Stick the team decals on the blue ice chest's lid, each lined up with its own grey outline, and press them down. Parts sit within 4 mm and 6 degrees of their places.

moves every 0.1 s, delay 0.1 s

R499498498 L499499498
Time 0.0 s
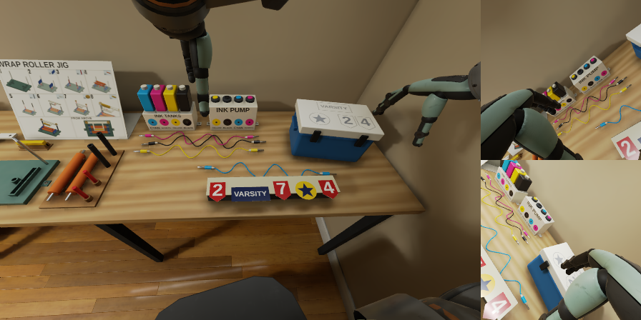C550 R581554320500600500475500597081t513490603i518589604m503590605e633544251 L486535312500600500525500403081t513510603i518411604m503410605e421490263 E485542

Lm500501500
Li498500500m500516499
L499498499i497500500m500537488
Li496500500m501547468
Li497500500m502535463
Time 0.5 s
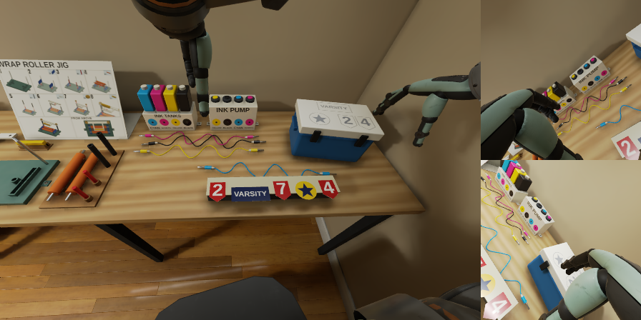C550 R581554319500600500475500597081t513490603i518589604m503590605e633544251 L486535312500600500525500403068t513510603i515411604m504448592e421490263 E485542

Lm501515474
hold
Lm500501495
Li500501500m500500496
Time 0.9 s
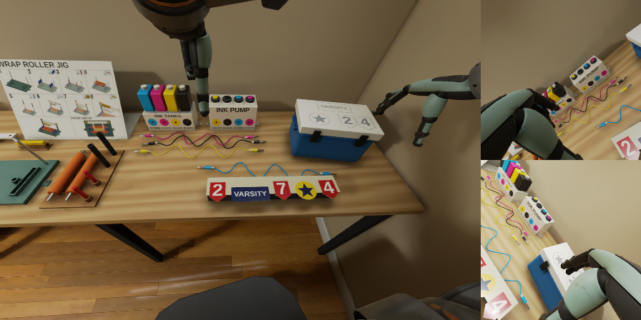C550 R581554319500600500475500597081t513490603i518589604m503590605e633544251 L486535312500600500525500403061t513511603i513411604m505463566e421490263 E485542

R497505496498500501500 Lt500494501i499506501
R494517491494499502500 Lt500489501i499511501
R488536479487499505500 Lt500488501i500511500
R481557465479499510500 Lt500488500
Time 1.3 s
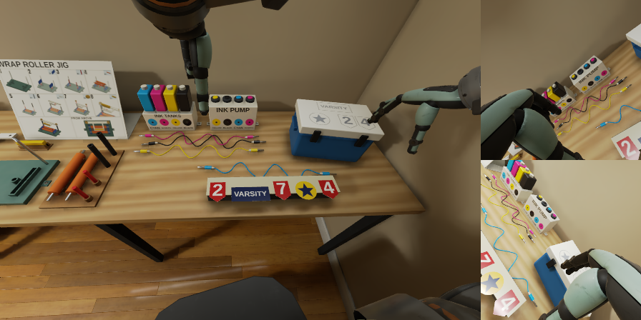C550 R579560317497600493474506596081t513490603i518589604m503590605e633545250 L486535312500600500525500403048t513503604i512422606m505463563e421490263 E485542

R478565453473501514500 Lt500488500i500508499
R477562445471504517500 Lt500488500i500510500
R478552445471508520500 Lt500494500i500506500m500500499
R480541449473513522500 Lt501481497i502519497m500500497
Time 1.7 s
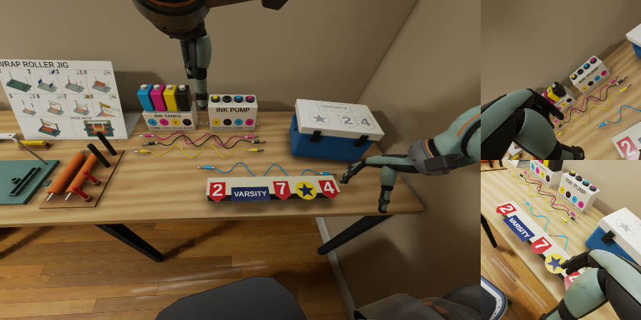C550 R568589292471582452473541587081t513490603i518589604m503590605e634556237 L486535312500600500525500403027t513488605i513434605m505463563e421490263 E485542

R484532458476518522500 Lt500499500i500502500m501500500
R488526469479522521500 Lt500497500i500505500m500500501
R496524482483525519500e484528456 Lt500505501i499494501
R505525494486529516500e479530455 Lt500503500
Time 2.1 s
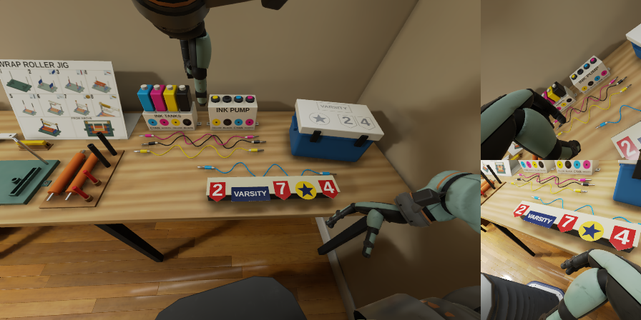C550 R562602278431549447483560578081t513490603i518589604m503590605e629568217 L486534312500600500525500403018t513483604i513440605m505463562e421490263 E485542

R516531503489532514500
R527538509491533511500
R537548511493534507500
R545558511494535503500e466531473
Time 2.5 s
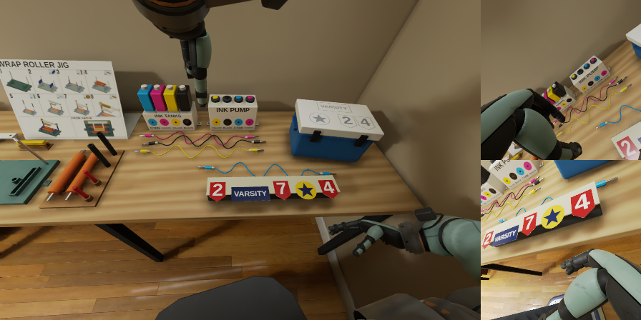C550 R572618283406528483508571570081t513490603i518589604m503590605e617581200 L486535312500600500525500403022t513485604i513437605m505463562e421490263 E485542

R548567505493534501500e465533481
R546574498493531499500e466533489
R540579491492527497500e468532496
R531582484490524496500e470530502
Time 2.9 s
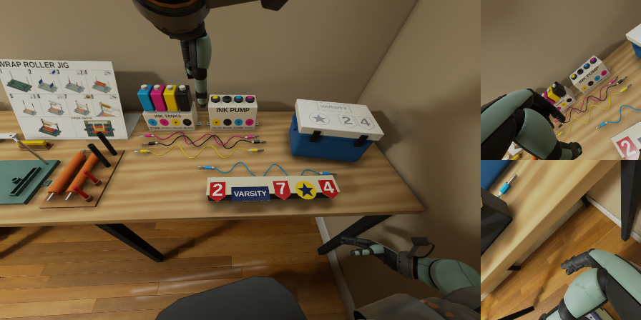C550 R592651284407527525536578551081t513490603i518589604m503590605e602595195 L486535312500600500525500403022t513485604i513437605m505463562e421490263 E485542

R519583478488520496500e472529507
R508583474486516496500e474529512
R495582470485512497500e475527515
R484580467484509498500e476526519
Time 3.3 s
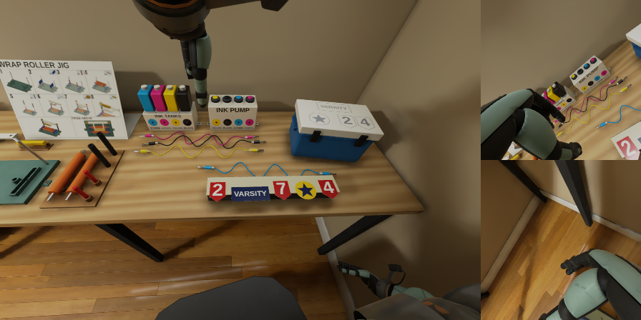C550 R596688273416535541548585524081t513490603i518589604m503590605e590608199 L486535312500600500525500403022t513485604i513437605m505463562e421490263 E485542

R471576465483506499500e480523521
R460569464482503500500e485519524
R451561463482499501500e489516526
R444554461482496502500e485517528
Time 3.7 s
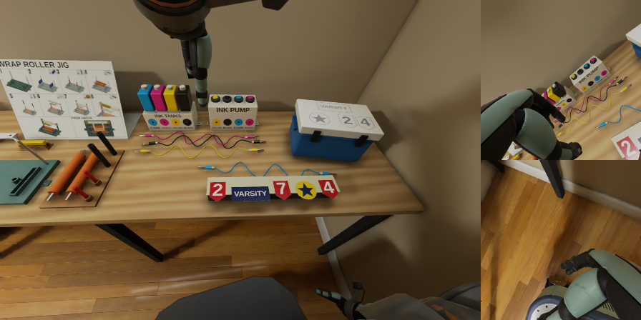C550 R582717259418543537547588502081t513490603i518589604m503590605e584615207 L486535312500600500525500403022t513485604i513437605m505463562e421490263 E485542

R443544462483493502500e479518528
R445532466485492502500e477515526
R456520474489493502500
R472510483493495502500
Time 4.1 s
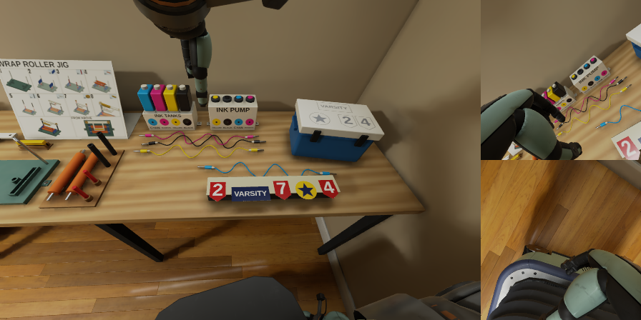C550 R555735242413545518543589484081t513490603i518589604m503590605e573623220 L486535312500600500525500403022t513485604i513437605m505463562e422490263 E485542

R485504491496497501500
R495501497
hold
hold
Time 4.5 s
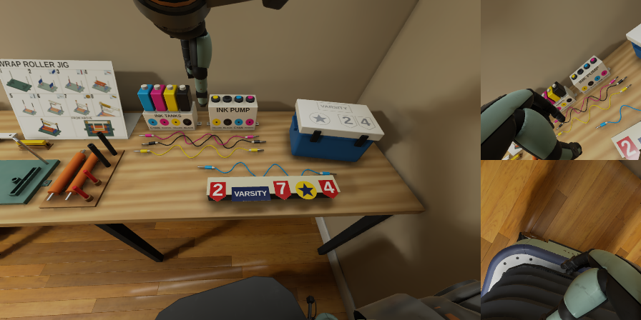C550 R551737239412545514543589482081t513490603i518589604m503590605e571624222 L486534312500600500525500403022t513485604i513437605m505463562e421490263 E485542

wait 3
R500498500 L499498497
L499497497
R500498499
hold
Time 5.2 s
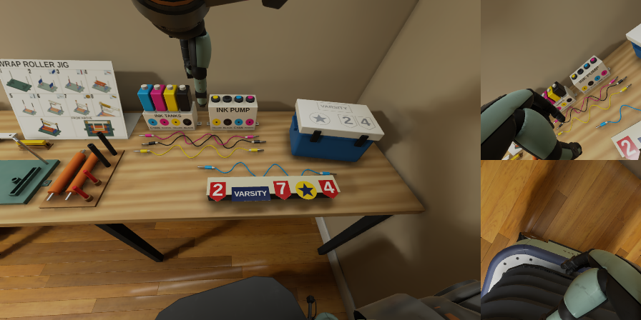C550 R551737239412545514543589482081t513490603i518589604m503590605e571624222 L486534312500600500525500403022t513485604i513437605m505463562e421490263 E485542

hold
L500499499
L501499500501501499500
L503499503502502498500
L506499507503504497500
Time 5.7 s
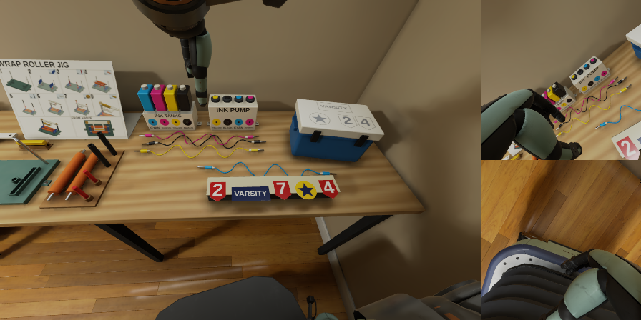C550 R551737239412545514543589482081t513490603i518589604m503590605e572624222 L486534312501600500524500403022t513485604i513437605m505463562e421490263 E485542

L510499511505506496500e500505506
L514498515507508494500e499507507
L518497518510510493500e498511510
L521495520512513492500e497514512
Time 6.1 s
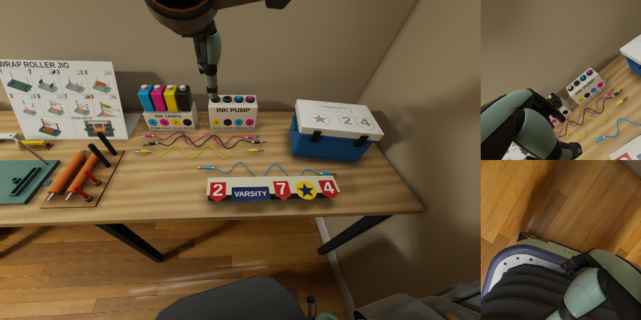C550 R551737239412545514543589482081t513490603i518589604m503590605e571624222 L492534319508599509514507401023t513485604i513437605m505463562e421494267 E485542

L524492521514515491500e496516513
L527490522516518490500e495519514
L529487522519520490500e495523516
L530484519522522490500e493526516
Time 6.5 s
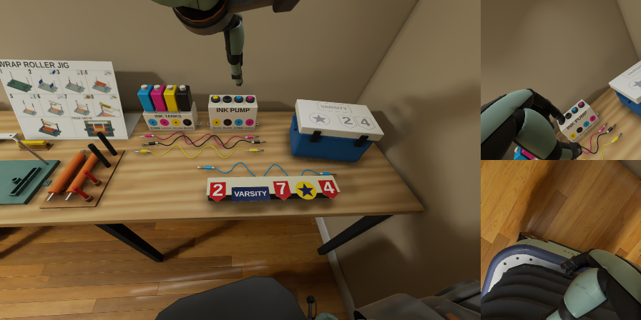C550 R551737239412545514543589482081t513490603i518589604m503590605e571624222 L502532328523595523496524403023t513485604i513437605m505463562e420499271 E485542

L530480515524524490500e494528516
L529478511527526492500e494531516
L526477505530526493500e495533516
L522479499533526495500e493534514
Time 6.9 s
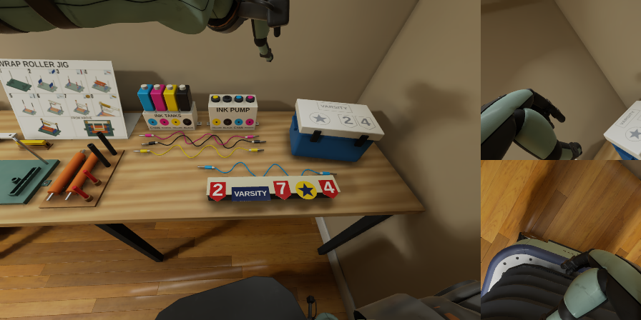C550 R551736239412545514543589482081t513490603i518589604m503590605e572624221 L516523336545579541469557424023t513485604i513437605m505463562e418510278 E485542

L518485493536526498500e495536512
L517494485537527503500e496534511
L518505475537528508500e500528509
L520517463537530512500
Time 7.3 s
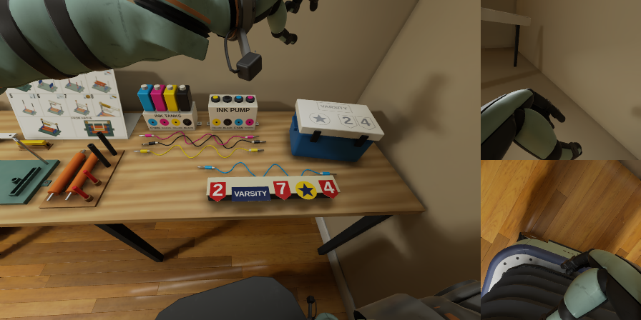C550 R551736239412545514543589482081t513490603i518589604m503590605e572624222 L527517333567551554447584487023t513485604i513437605m505463562e416526284 E485542

L519528455535533517500e504514505
L513541452532535521500e505509504
L503553456529534526500e505510504
L491560464526532528500e505510504
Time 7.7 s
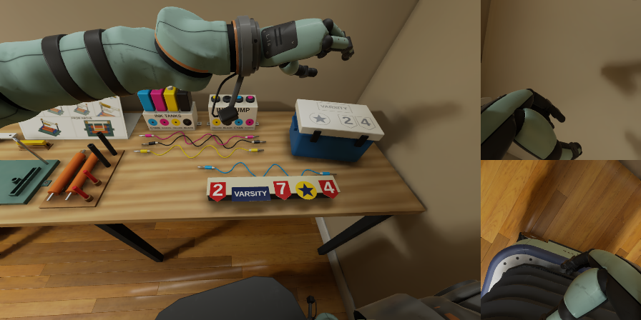C550 R551737239412545514543589482081t513490603i518589604m503590605e572624222 L534529316578545544438562547023t513485604i513437605m505463562e418530285 E485542

L481565473524529531500e504508503
L473565482521525533500e505508503
L466561492518521534500e506506503
L462555499515517534500e507505503
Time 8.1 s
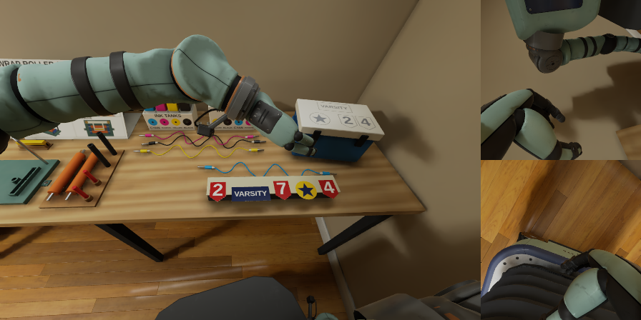C550 R551737239412545514543589482081t513490603i518589604m503590605e572624222 L525561304567568531454505589023t513485604i513437605m505463562e419535287 E485542

L459547504513514533500e507505503
L458538508511510532500e505504502
L460529509510507530500e505504502
L463522509508504527500e505504502
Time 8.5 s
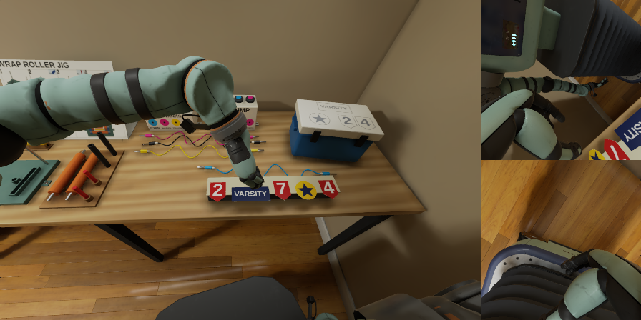C550 R551737239412545514543589482081t513490603i518589604m503590605e571624222 L509580306541585534475475593023t513485604i513437605m505463562e420538288 E485542

L467516509507502523500e505504502
L472511508505501520500e504502501
L476507506504499516500e503501501
L482504504504499513500e502502501
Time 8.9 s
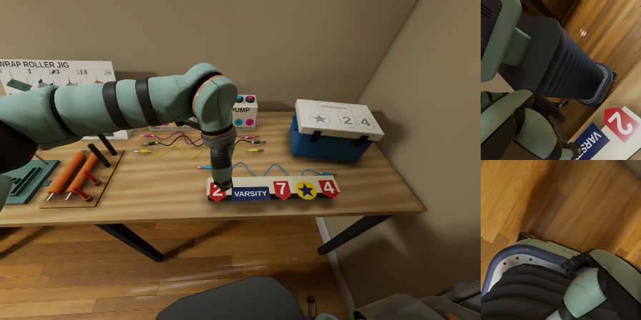C550 R551737239412545514543589482081t513490603i518589604m503590605e571624222 L492589311509590542492458591023t513485604i513437605m505463562e422540288 E485542

L487502502503499509500e502502501
L492500501501499506500e501500500
hold
hold
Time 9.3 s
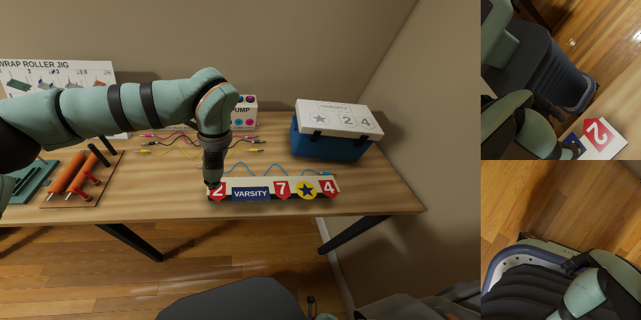C550 R551737239412545514543589482081t513490603i518589604m503590605e572624222 L487590313498589545496455589023t513485604i513437605m505463562e423540289 E485542

L500496499501500500500
L500497499
L500517499
L499540499
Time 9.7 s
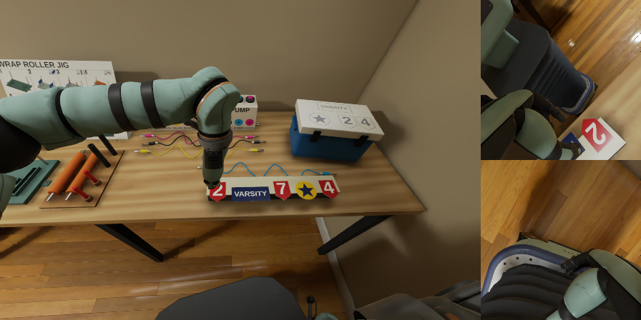C550 R551737239412545514543589482081t513490603i518589604m503590605e571624222 L487590313498589546496454589023t513485604i513437605m505463562e423542289 E485542

L499546499
L499540499
L500527498
L500515498
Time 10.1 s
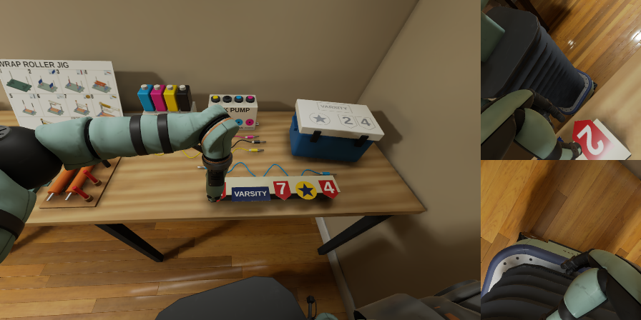C550 R551737239412545514543589482081t513490603i518589604m503590605e572624222 L487609313498589545496455589023t513485604i513437605m505463562e423553289 E485542

L500506499
L499501499
hold
hold
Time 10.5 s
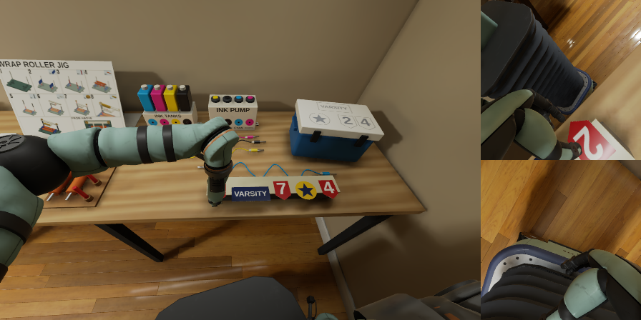C550 R551737239412545514543589482081t513490603i518589604m503590605e571624222 L487612313498589546496454589023t513485604i513437605m505463562e423554289 E485542

L500506499
L500513500
L500514500
L500512499
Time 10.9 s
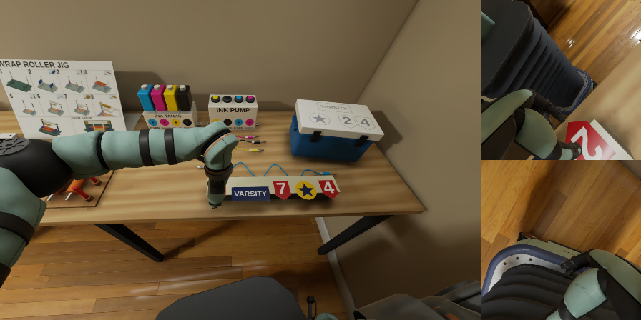C550 R551737239412545514543589482081t513490603i518589604m503590605e571624222 L487616313498589545496454589023t513485604i513437605m505463562e424557289 E485542

L499509500
L499505503
L499502506
L499499508
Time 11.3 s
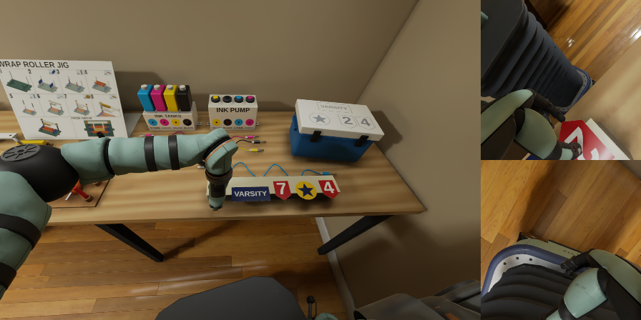C550 R551737239412545514543589482081t513490603i518589604m503590605e572624222 L487620314498589545496455589023t513485604i513437605m505463562e424558288 E485542

L499498507
L500498505
L500498503
hold
